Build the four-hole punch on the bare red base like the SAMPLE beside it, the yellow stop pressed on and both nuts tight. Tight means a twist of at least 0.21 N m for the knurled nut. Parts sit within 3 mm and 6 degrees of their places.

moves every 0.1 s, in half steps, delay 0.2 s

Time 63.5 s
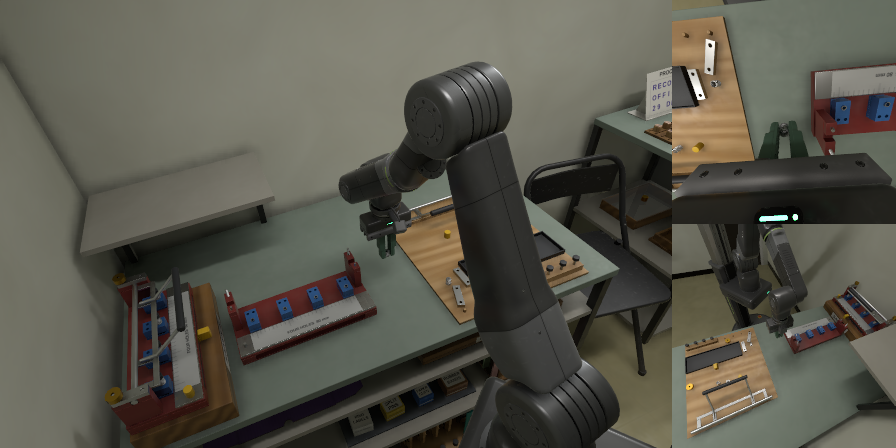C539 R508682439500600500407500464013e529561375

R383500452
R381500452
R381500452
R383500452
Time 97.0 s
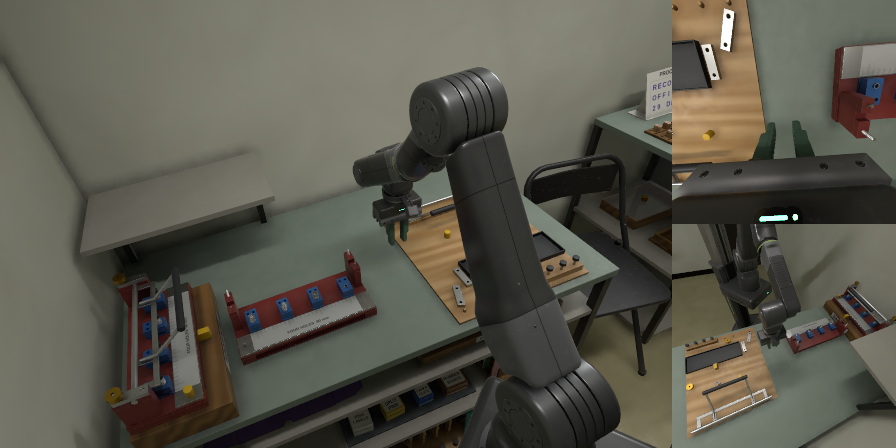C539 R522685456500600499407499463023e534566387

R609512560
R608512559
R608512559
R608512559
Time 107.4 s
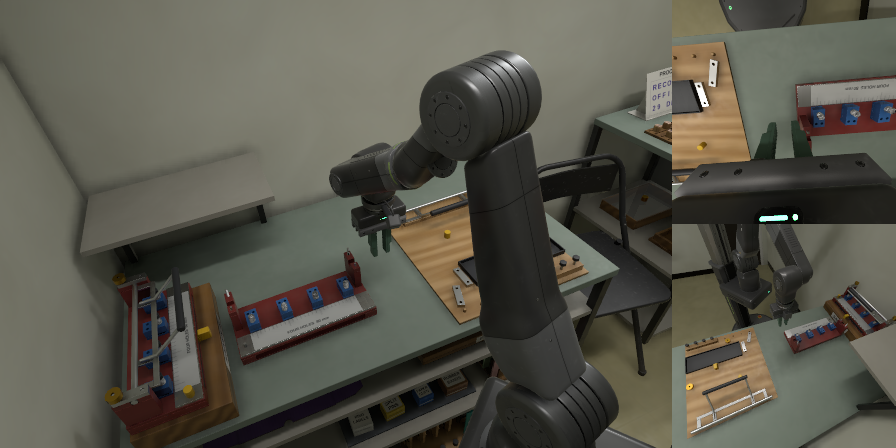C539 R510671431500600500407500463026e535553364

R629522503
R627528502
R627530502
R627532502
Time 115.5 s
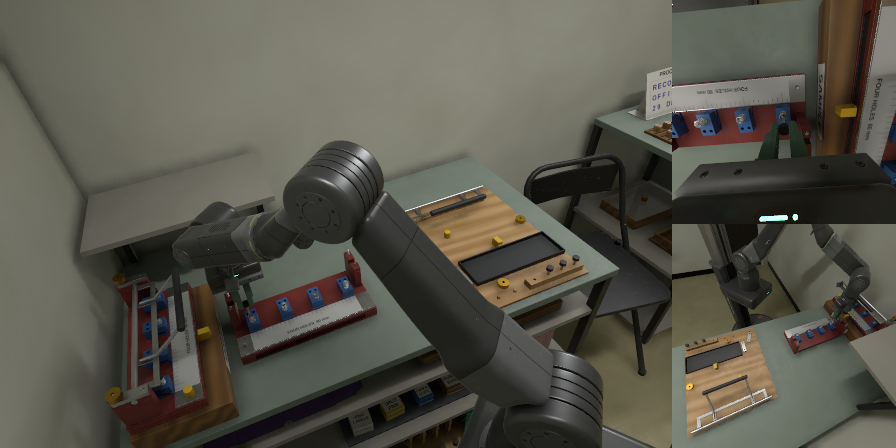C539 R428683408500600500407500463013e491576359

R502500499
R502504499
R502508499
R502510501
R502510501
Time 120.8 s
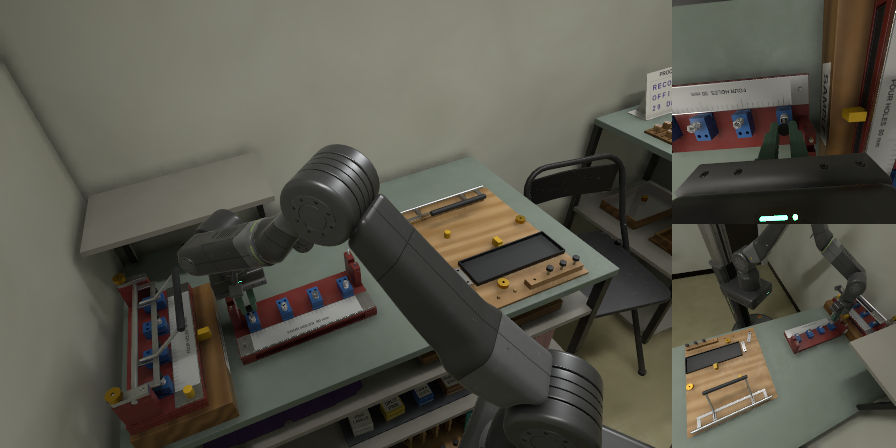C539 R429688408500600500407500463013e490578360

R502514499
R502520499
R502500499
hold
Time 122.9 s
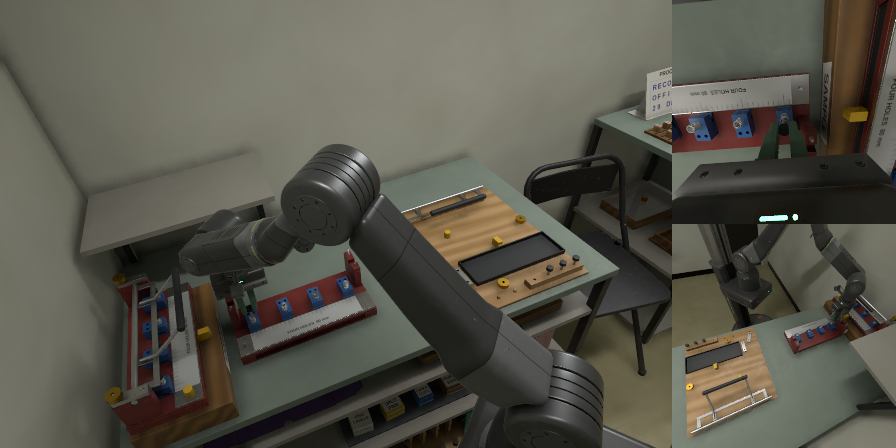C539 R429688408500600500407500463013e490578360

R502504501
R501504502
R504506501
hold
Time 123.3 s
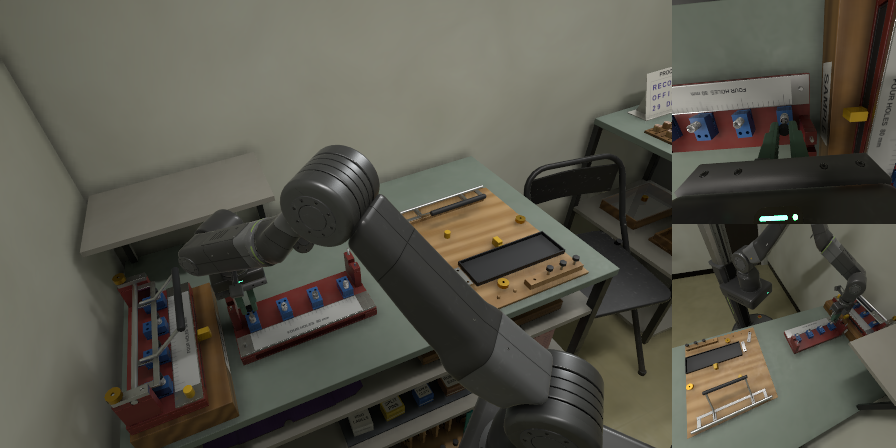C539 R429688408500600500407500463013e489578360

R507504498
hold
R507506496
R508506494
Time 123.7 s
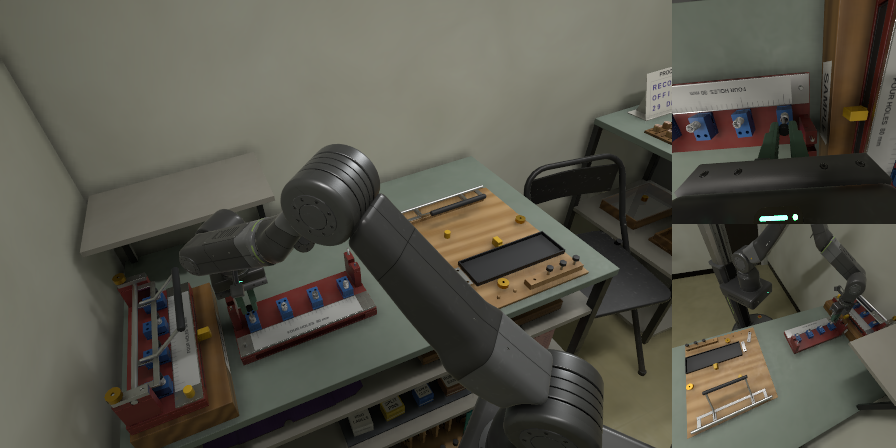C539 R429688409499600500407499463013e490578360

hold
R506506495
R501506496
hold
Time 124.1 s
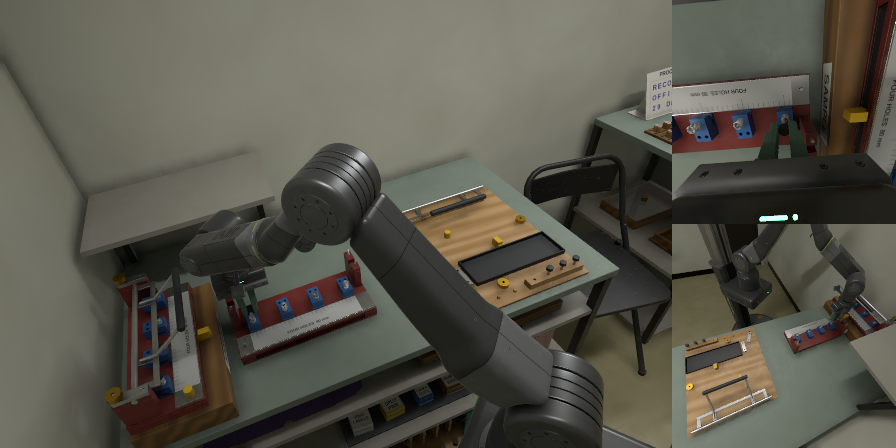C539 R430688408499600500407499463013e490577360

R499506498
R498506499
R496506499
R494506500
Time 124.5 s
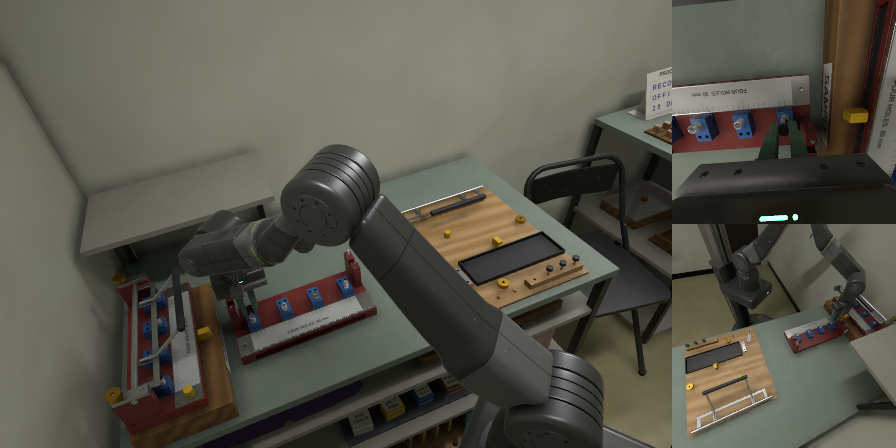C539 R429688408500600500407500463013e490578360

R496504501
hold
R502504499
hold
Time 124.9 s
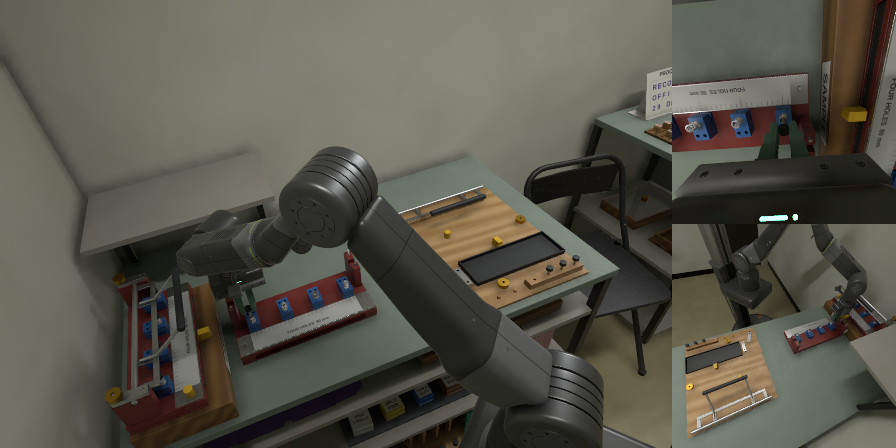C539 R428688408501600500407501463014e489579360

R503506497
hold
R502508499
hold
R504506501
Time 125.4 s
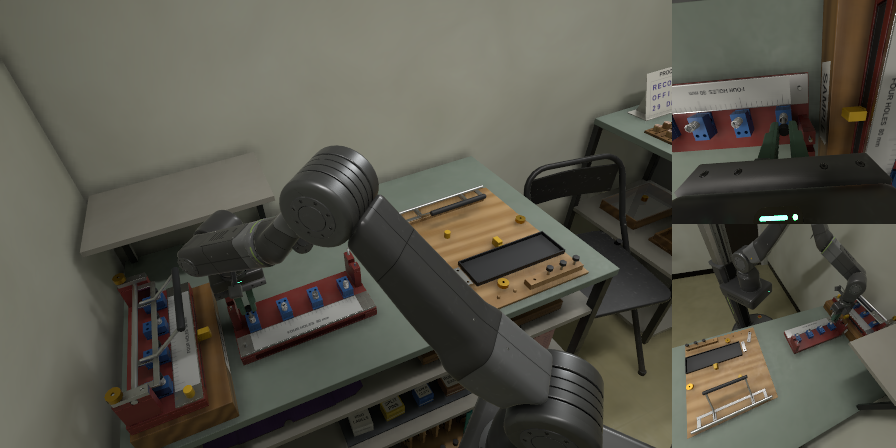C539 R429688408500600500407500463013e489578360

R506506502
R508506502
R508506502
R510504503
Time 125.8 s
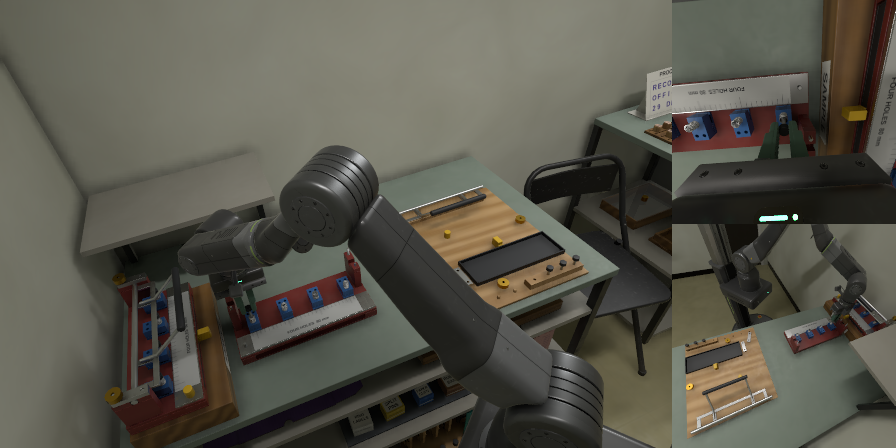C539 R429688409499600500407499463013e489578361

R510504501
R509506498
R509506497
R511506497
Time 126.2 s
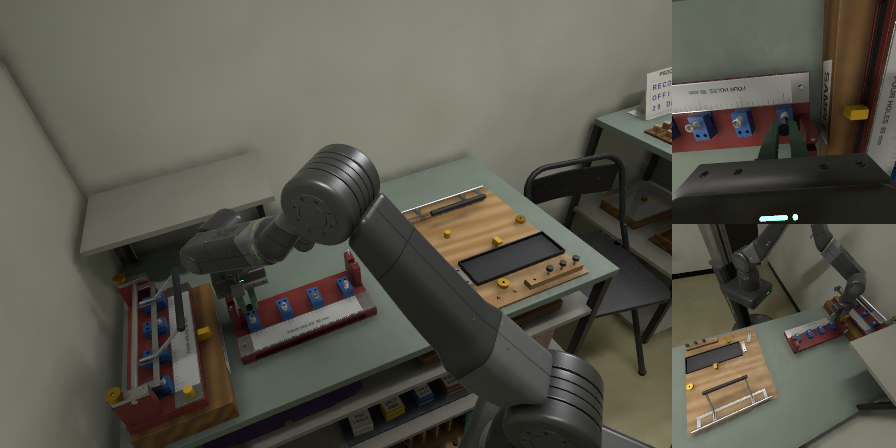C539 R429688409499600500407499463014e490578361

R512506495
R512506495
R510506495
hold
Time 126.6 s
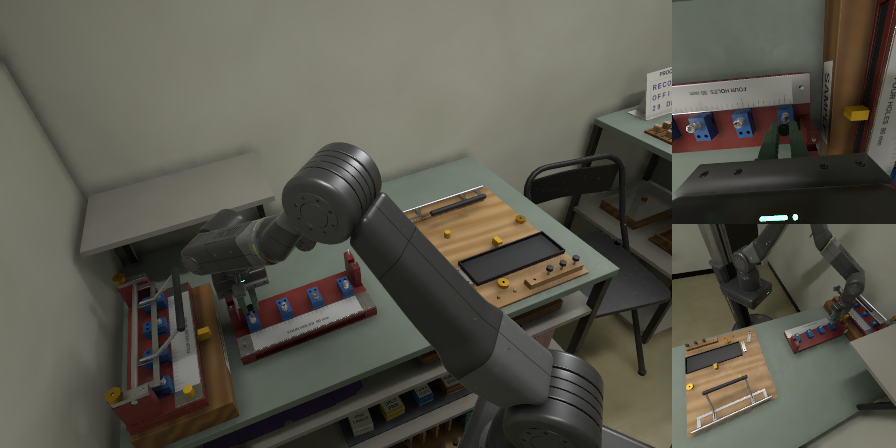C539 R430688409498600500407499463014e490577360

R507508496
R506506495
hold
R503506497
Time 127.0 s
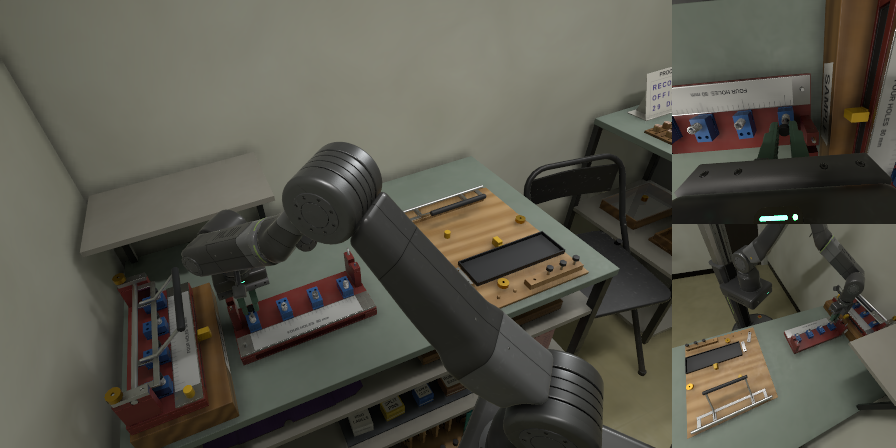C539 R430688408499600500407499463014e490577360

R501508496
R499506496
R499506496
R497506495
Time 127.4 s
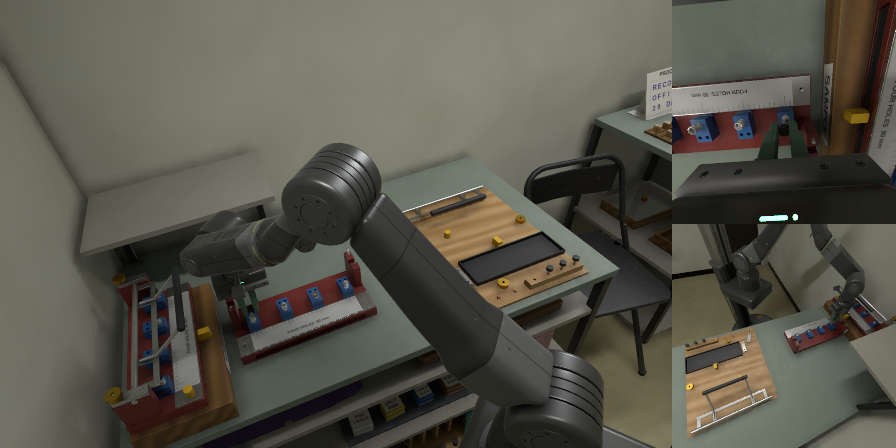C539 R430688408500600500407500463014e490577360

R495506496
hold
R494506498
hold
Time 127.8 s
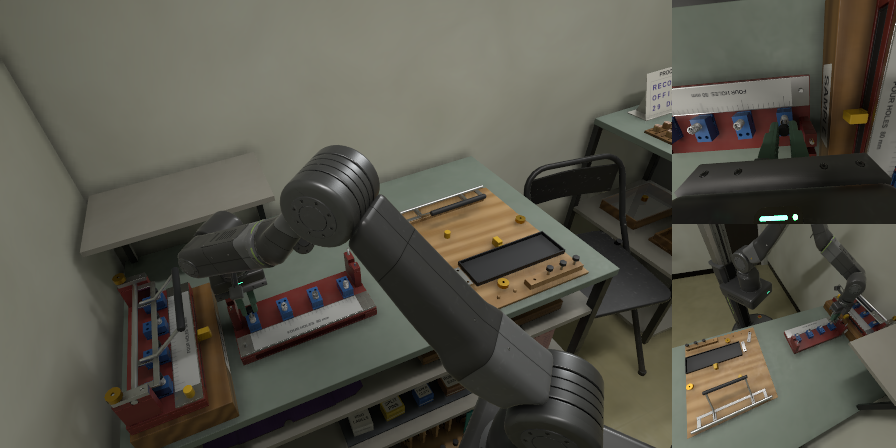C539 R429688408501600500407501463014e489578360

R496504501
R498504501
R499506502
R501504502
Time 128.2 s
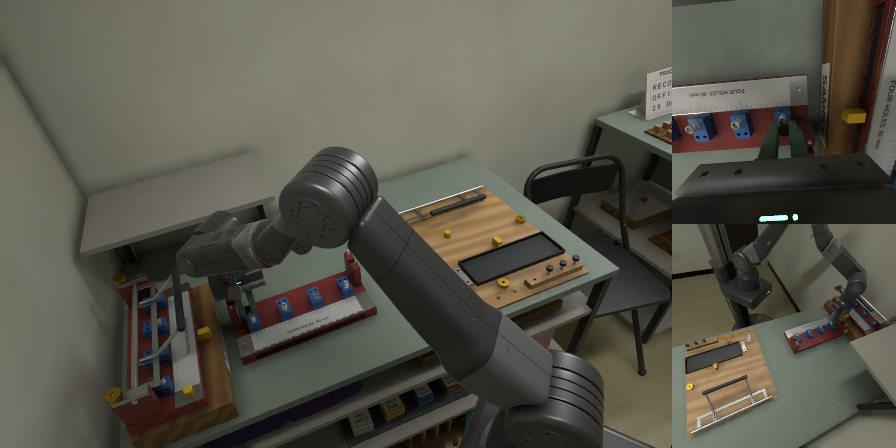C539 R428688408501600500407500463014e489578360

R503504505
hold
R505506504
R507506504
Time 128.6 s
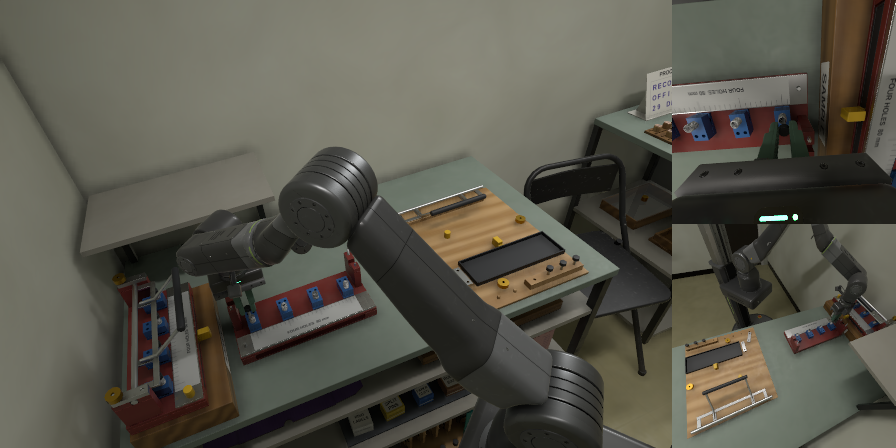C539 R428688408500600499407500463014e489579360

hold
R507504504
R504504499
hold
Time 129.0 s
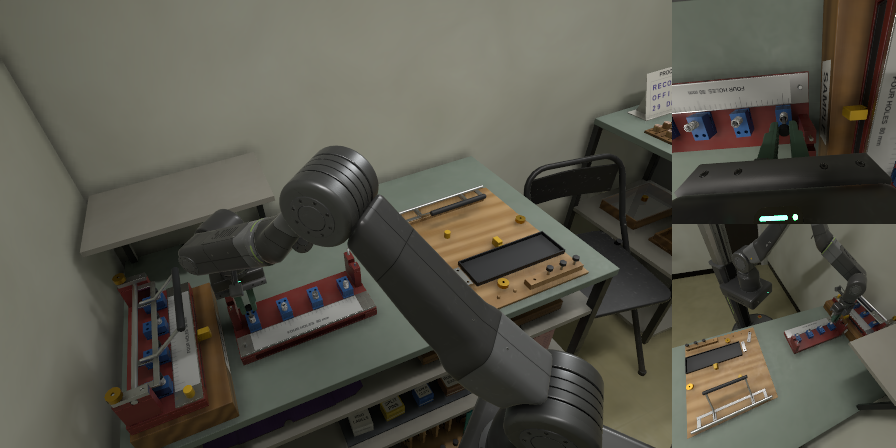C539 R429689409500600500407500463014e489579361

R501500498
R501504498
R501506498
R502506499
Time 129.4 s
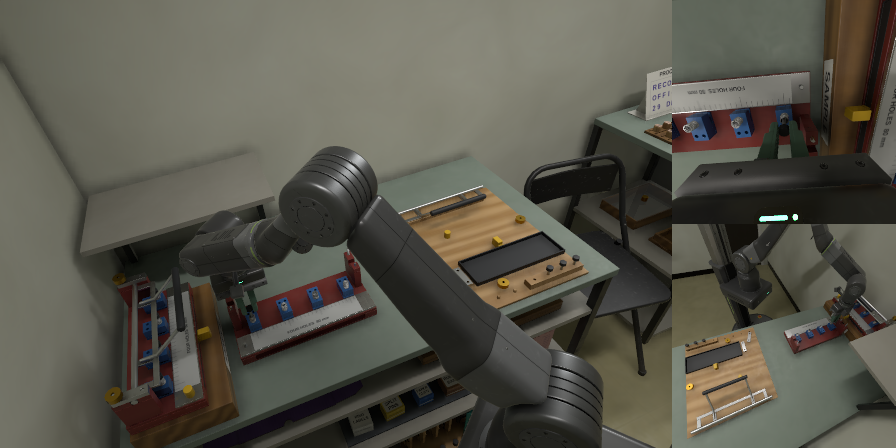C539 R429690409500600500407500463014e489579361

R502506499
R502508499
hold
R502508499
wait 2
R502506499
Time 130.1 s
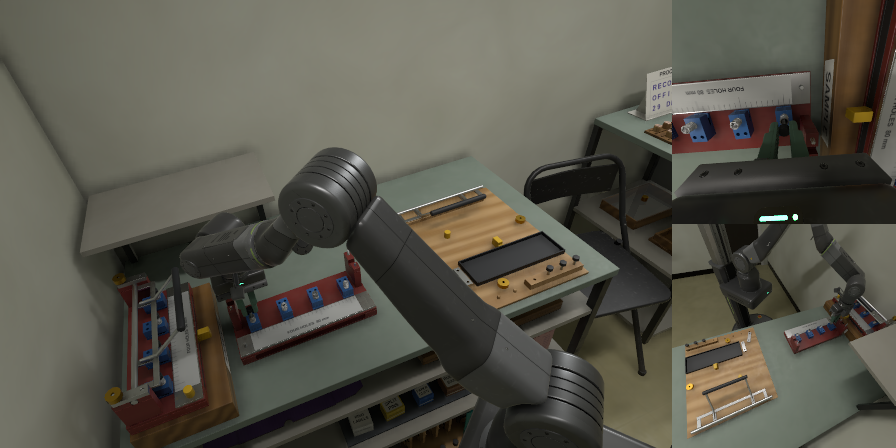C539 R429690409500600500407500463014e488579361

R502506499501500498500
R502498499500500500500
hold
hold
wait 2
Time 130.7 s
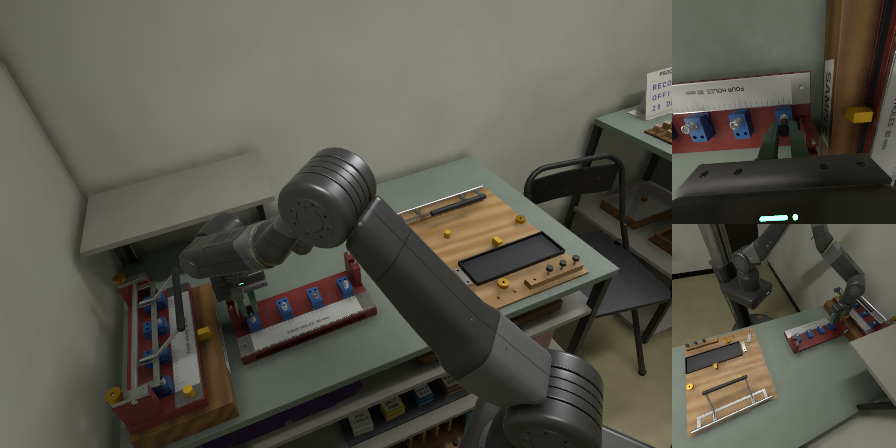C539 R429690409500600500407500463014e489579361

hold
R502500499506500502500
R501500496511500503500
R502500494515500507500
R502498494515500507500
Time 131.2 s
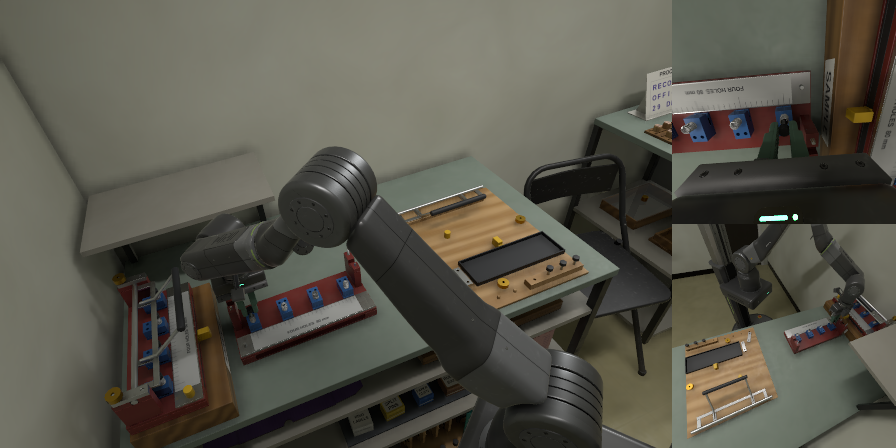C539 R429691409499600503407500463014e489579360

R501502496
R501506498504500501500
R502510501
R502508499
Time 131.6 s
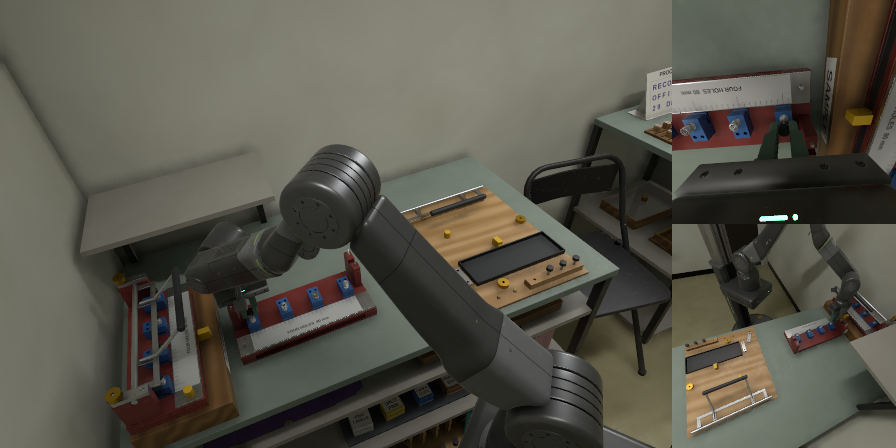C539 R429691408496599511407500463014e490576357

R502508499
R502506499
R502504501
hold
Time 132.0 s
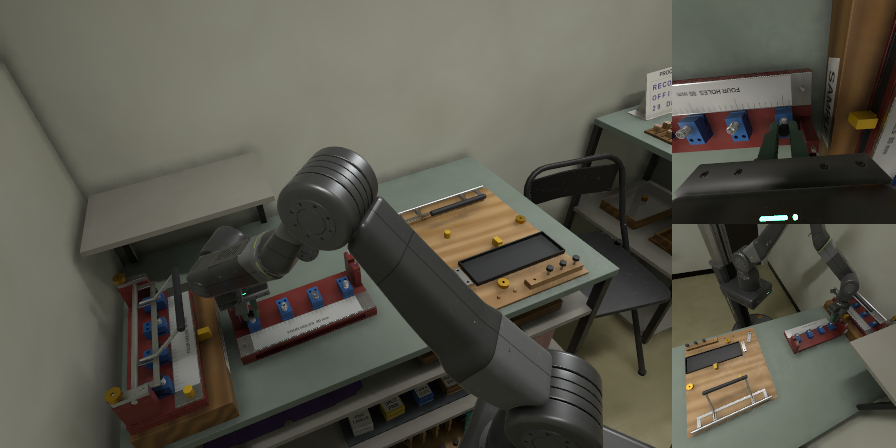C539 R429693408496599511407500463014e489577357

hold
hold
R502500499500500500510
R502500499500500500508
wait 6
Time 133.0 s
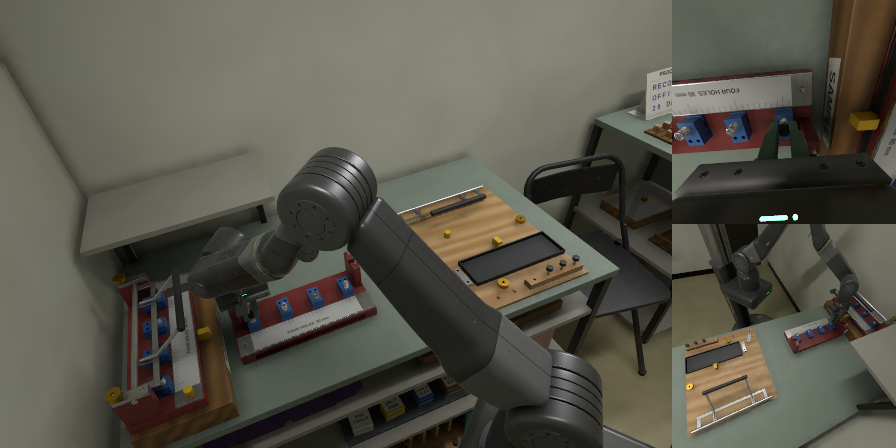C539 R429694408496599511407500463014e489577358

hold
hold
R502484501
R502470501
R500462500
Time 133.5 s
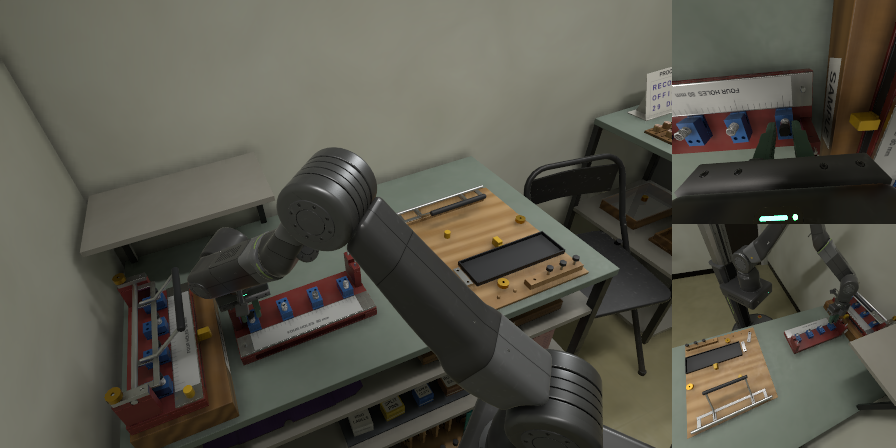C539 R429694408496599511407500463022e489577358

R501464498
R502476499
hold
hold
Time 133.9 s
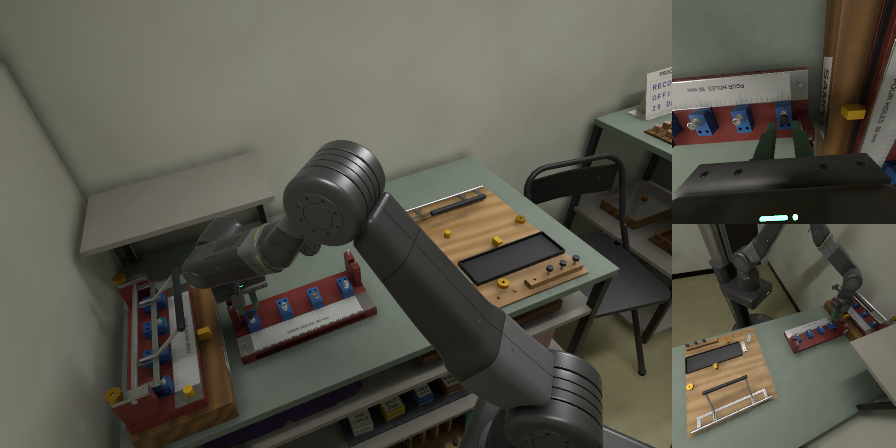C539 R429686408496599511407500463022e491574356

hold
R510480501
R526462504
R556464508
R584480513498500499506
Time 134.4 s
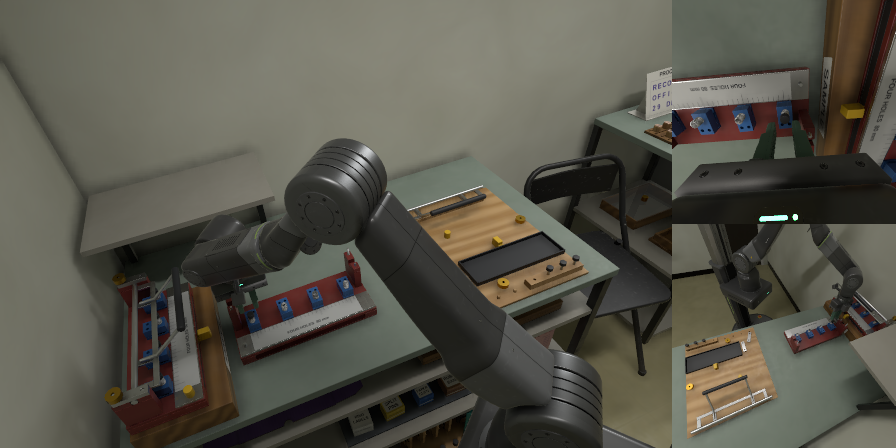C539 R430685408496599511407500463022e493573356

R606492515
R620502517
R626506519498500499500
R626506519
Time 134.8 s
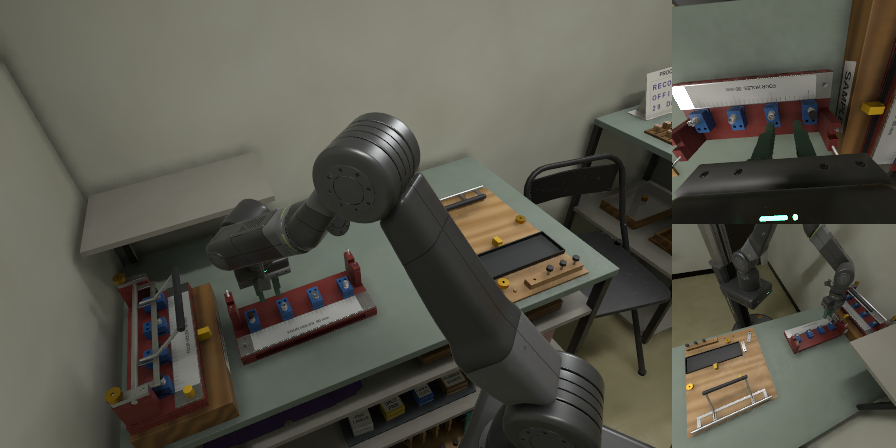C539 R446680411496599511407500463028e503565356

R626506519498500499500
R626506517497500497500
R626506517
R626506519499502498500
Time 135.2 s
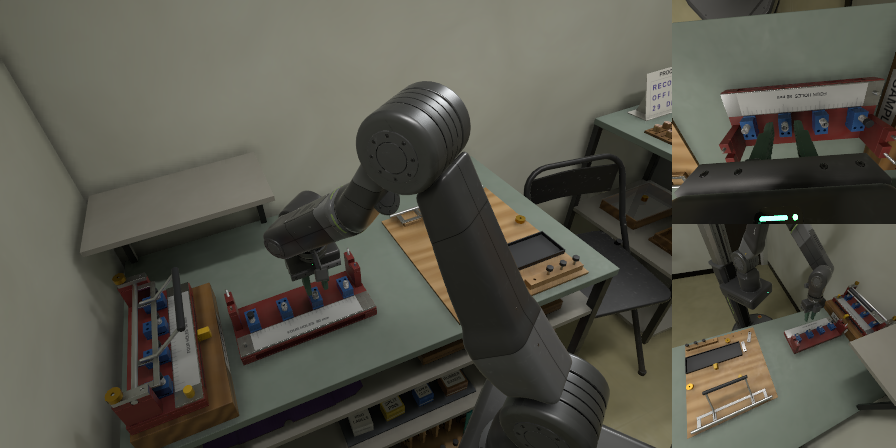C539 R472682415496599509407499463028e516558358

R626506519498502499500
R626506519496500499500
R626506517
R626506517499500498500
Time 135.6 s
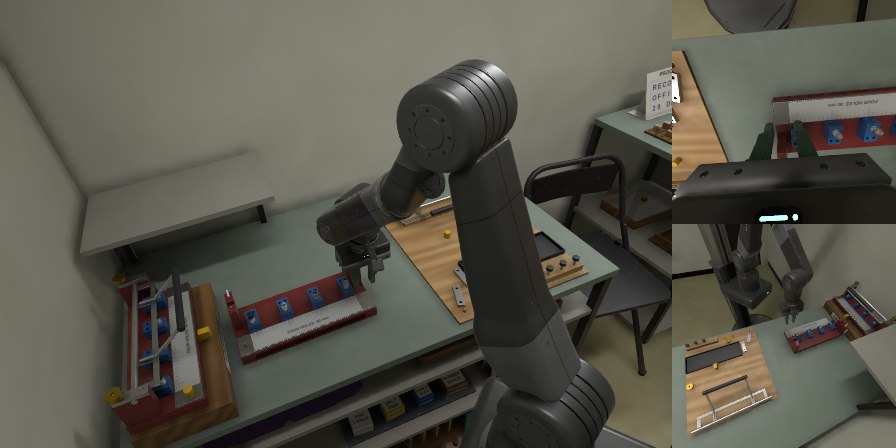C539 R499683419496600507407499464028e528555361

R624506518499500498500
R624506518497500497500
R626506519
R626506517497500497500
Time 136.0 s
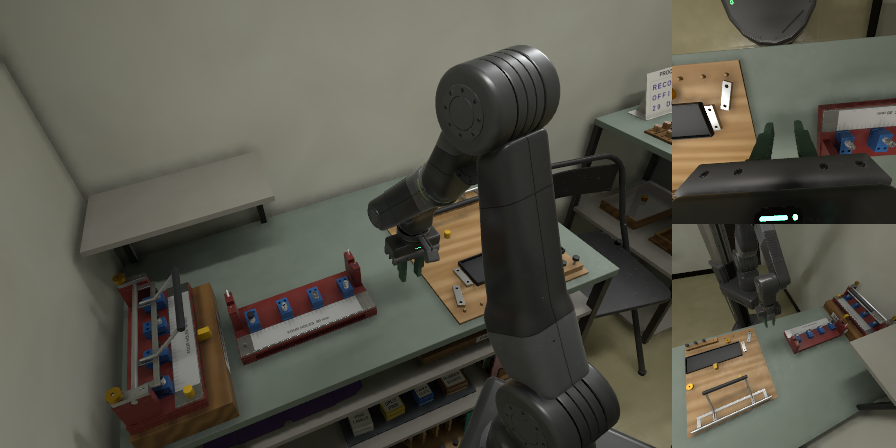C539 R526685423497600505407499463028e539553365

R626508517
R626508519499500498500
R626506519499500498500
R625506521
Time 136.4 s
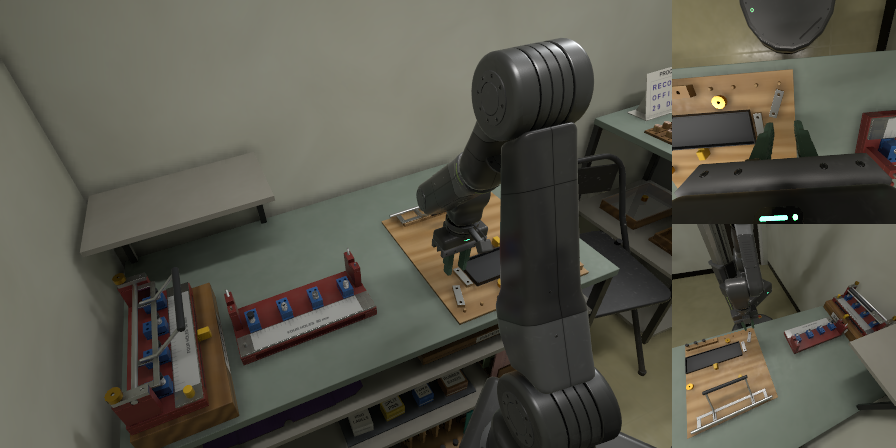C539 R553686427498600503407499463028e550554370

R625508521497500497500
R623506520
R621506520
R616508518499502498500
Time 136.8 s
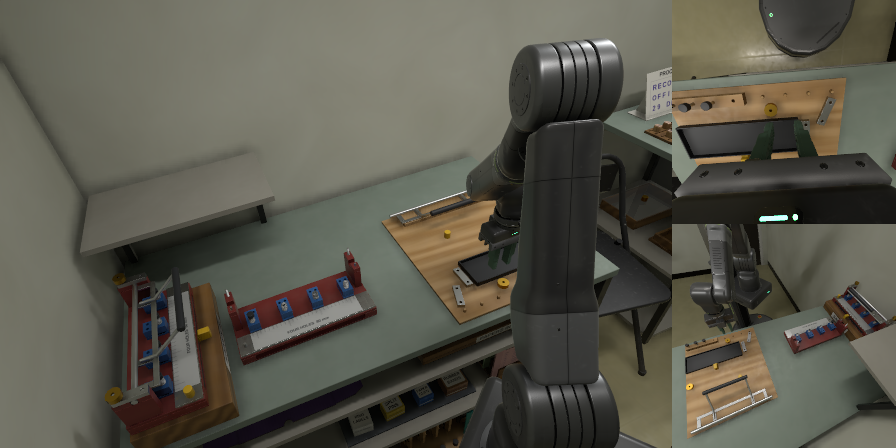C539 R580688432498600501407499463028e563556377

R598516515
R578524513499500498500
R550528509
R524530503
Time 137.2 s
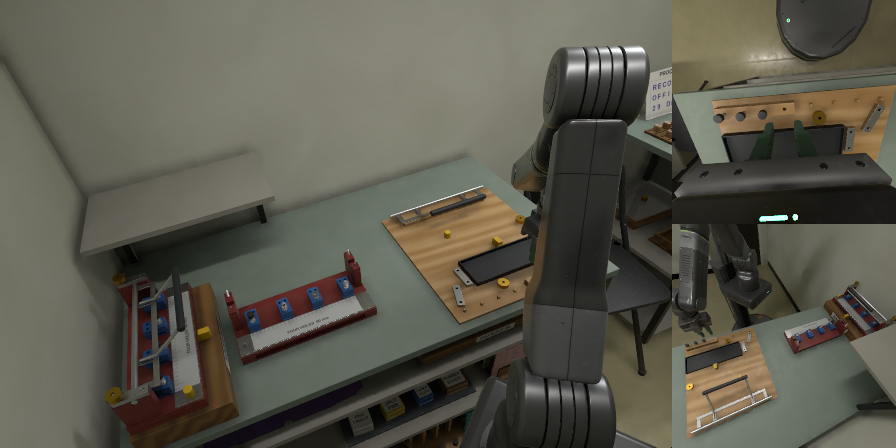C539 R604690435499600500407499464028e575561383

R508518500
R500506500
hold
hold
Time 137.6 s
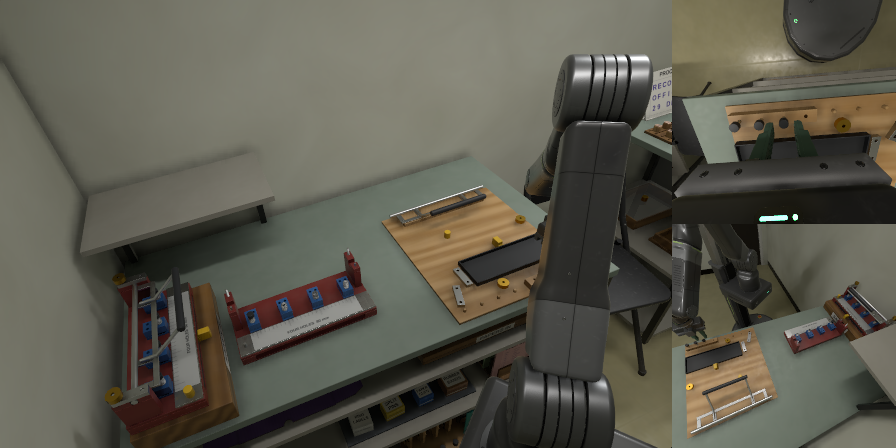C539 R612696437499600499407499464028e580565388

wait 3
R496500499
hold
hold
R499498498
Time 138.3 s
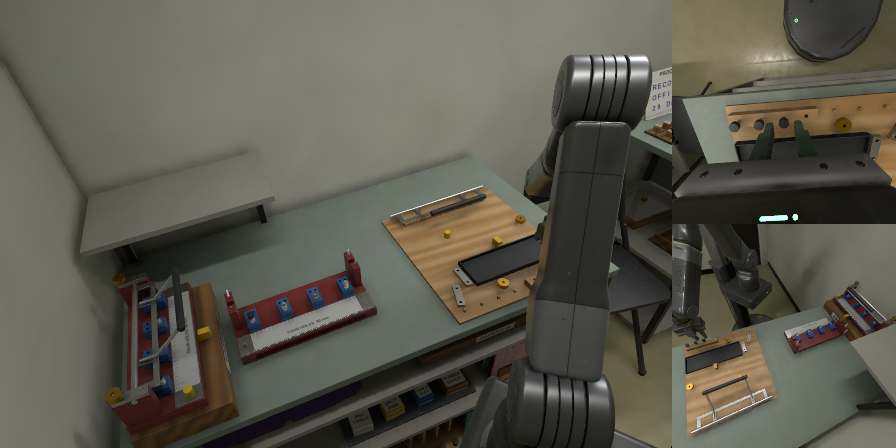C539 R611696437500600500407499464028e580565388

hold
R498504499
R500516500
R500524500501500498500
R500522500
R498514499
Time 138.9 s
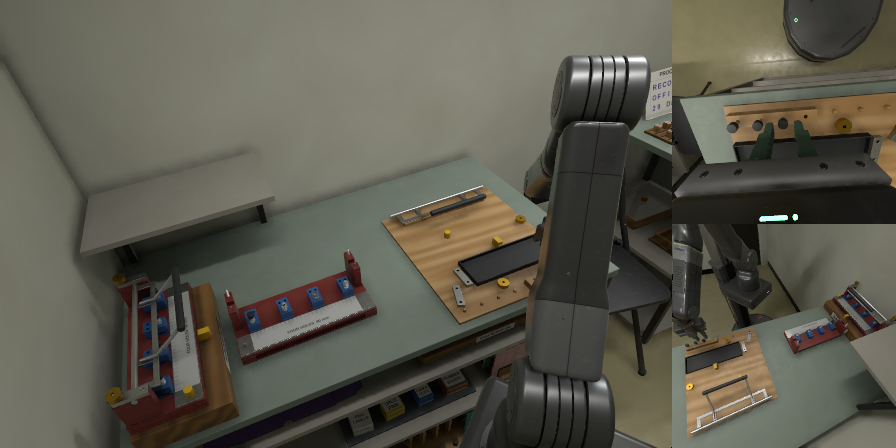C539 R611698437500600500407499464028e580566389

hold
hold
R499498498500500500472
hold
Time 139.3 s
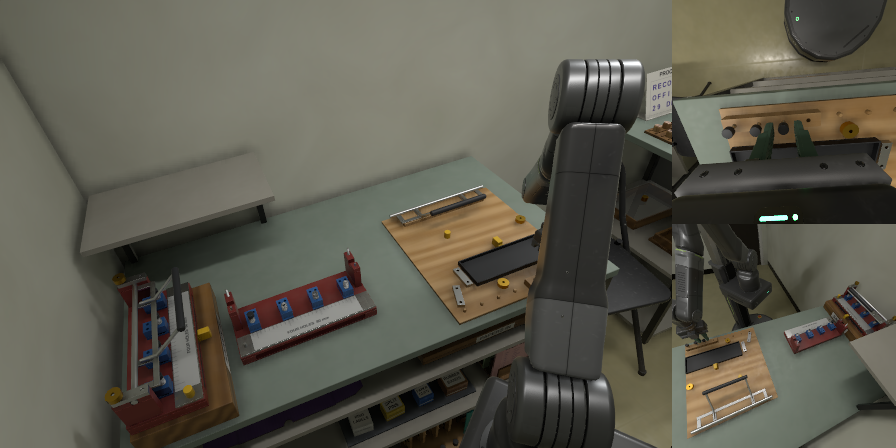C539 R611701437500600500407500464028e580568391

hold
hold
hold
hold
